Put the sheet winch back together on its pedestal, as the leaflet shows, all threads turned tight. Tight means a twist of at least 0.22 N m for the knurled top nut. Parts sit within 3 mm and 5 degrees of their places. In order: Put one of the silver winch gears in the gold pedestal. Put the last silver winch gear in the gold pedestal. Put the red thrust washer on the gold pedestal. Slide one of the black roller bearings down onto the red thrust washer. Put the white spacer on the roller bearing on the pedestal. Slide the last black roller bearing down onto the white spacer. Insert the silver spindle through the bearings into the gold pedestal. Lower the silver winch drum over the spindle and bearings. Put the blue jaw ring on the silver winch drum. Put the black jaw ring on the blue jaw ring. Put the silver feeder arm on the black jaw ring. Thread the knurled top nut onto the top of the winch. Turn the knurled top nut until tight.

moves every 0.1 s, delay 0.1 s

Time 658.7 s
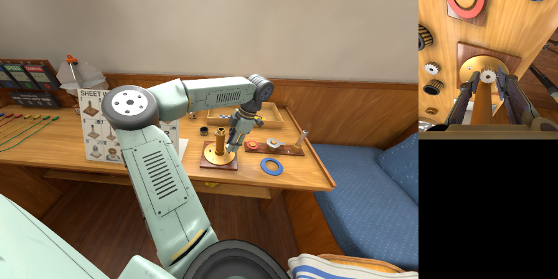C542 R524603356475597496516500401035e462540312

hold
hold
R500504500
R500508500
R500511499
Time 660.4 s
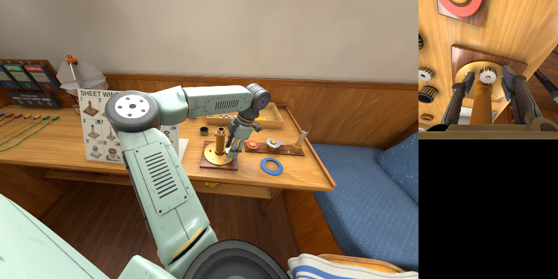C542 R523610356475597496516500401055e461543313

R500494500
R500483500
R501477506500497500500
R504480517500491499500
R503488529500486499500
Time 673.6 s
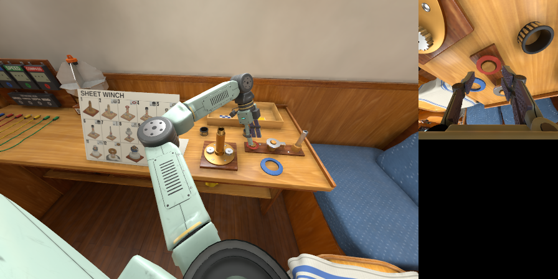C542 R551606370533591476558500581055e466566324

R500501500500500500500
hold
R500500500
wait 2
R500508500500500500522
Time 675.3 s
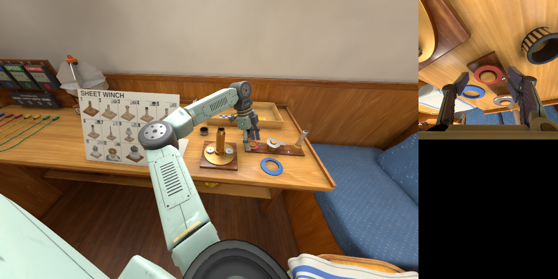C542 R551613370533591476558500581077e465569324

hold
hold
hold
hold
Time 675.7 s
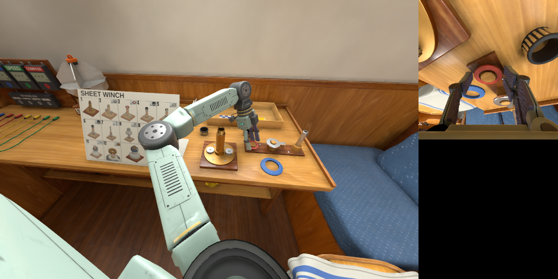C542 R551613370533591476558500581059e465569324

hold
hold
hold
hold
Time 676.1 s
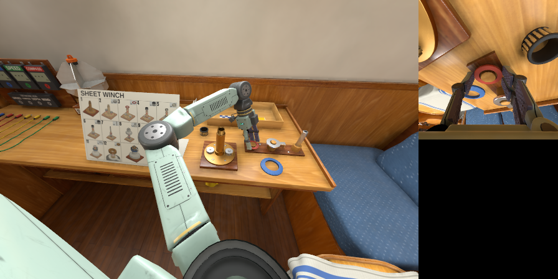C542 R551613370533591476558500581056e465569324

R500494500
R499483500
R495472499500498500500
R488464496500494499500e489485491
R479461493500490499500e480484485
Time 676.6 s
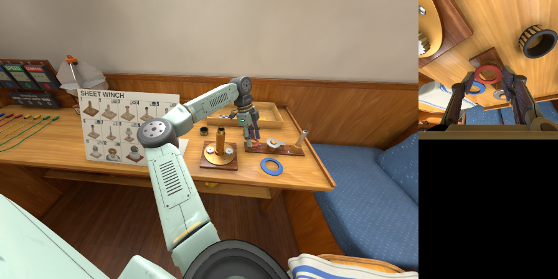C542 R550607370533591477557500582056e465566323

R471461490500488500500e475483480
R466462489500487500500
R464463488499487500500
R463465487499488500500
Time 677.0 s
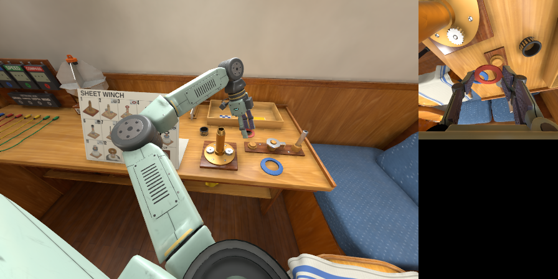C542 R539590366537591483543499590056e454558315

R461467487499487500500
R458473486499487500500
R456481486499486500500
R462491488500488500500
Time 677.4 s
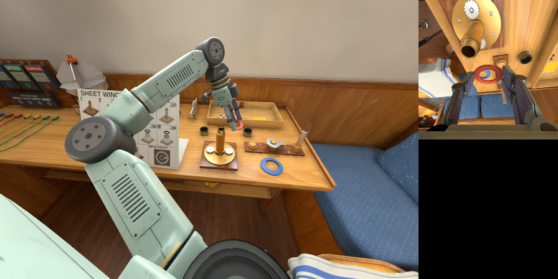C542 R523577361540591490525500597056e443552302

R475500492500491500500
R487505496499495500500
R495505499499497501500
R497504500
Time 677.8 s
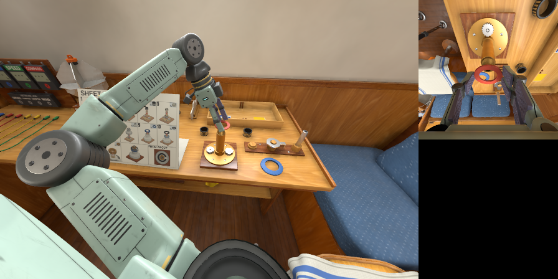C542 R511575357541591496511500599056e436551292

R499503500
R499503500
hold
hold
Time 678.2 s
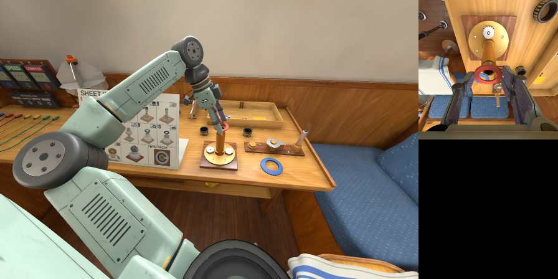C542 R510577357540591496510500600056e435552291

R501500500
hold
hold
hold
R501508500
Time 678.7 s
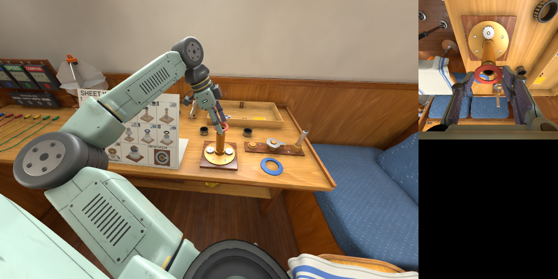C542 R510577357540591496510500600056e435552291

R501516500500500499500
R501519501
R500518501
R501521500
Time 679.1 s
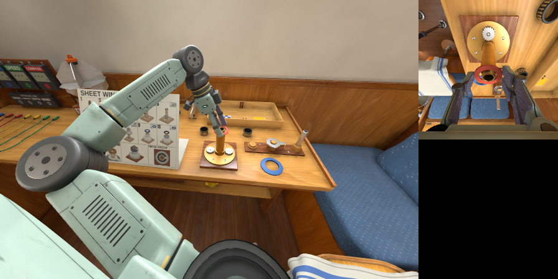C542 R511582357541591496510500600056e434555291

R501526499e495515499
R501530500e495518500
R501532500
R501533500
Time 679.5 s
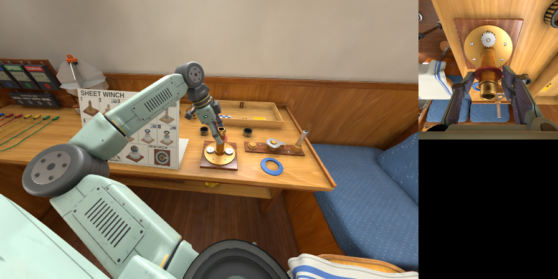C542 R511592357541591496510500600056e432560290

R501532500
R501527500
R501520500
R501512500
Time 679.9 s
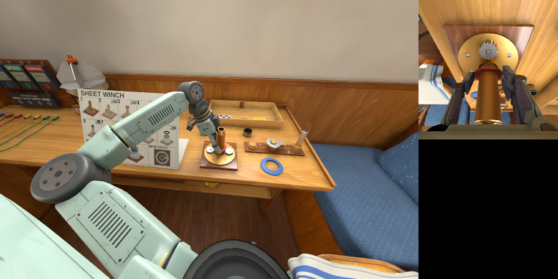C542 R511605357541591496510500600056e431566290

hold
hold
hold
R501501500500500501521
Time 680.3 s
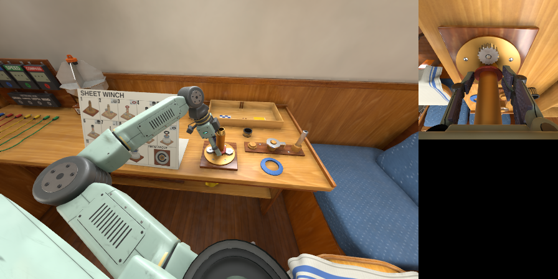C542 R511608357541591496510500600056e430568290

hold
hold
hold
R500499500
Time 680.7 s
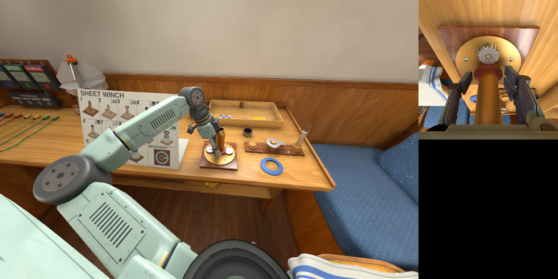C542 R511608357540591496510500600069e430568290

hold
R500494500
R499485501500501501500
R497481502501503504500
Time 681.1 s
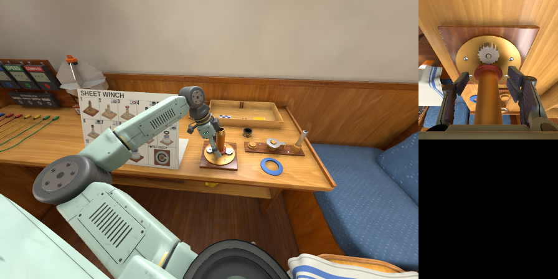C542 R511607357540591496510500600077e431567290

R494484503501507509500
R491489506501510513500
R489493509502511515500
R488496513503510515500
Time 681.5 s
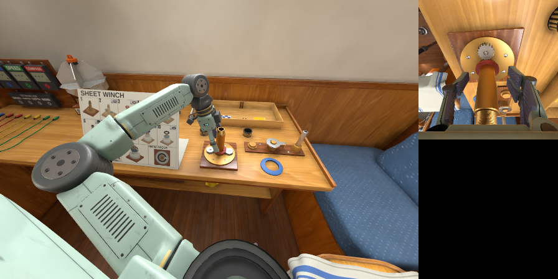C542 R509601359529595494519501598077e434559293

R488497518504510515500
R488499525505510516500
R489500530506509516500
R489501535507509515500
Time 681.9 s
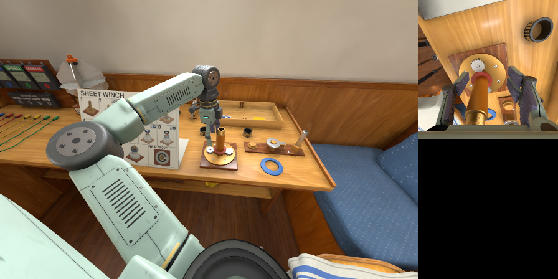C542 R504599366507600496533501594077e442551300

R489502537507509515500
R489504538508510515500
R490505538509509514500
R491507536509509514500
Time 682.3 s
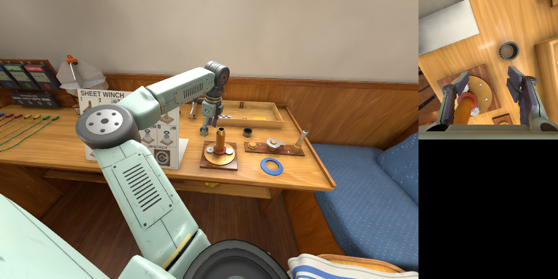C542 R499600381485599506545501589077e451547307

R492510531509509513500e512502511
R494511523508508511500e506504507
R496509514506505507500
R499506507505503504500
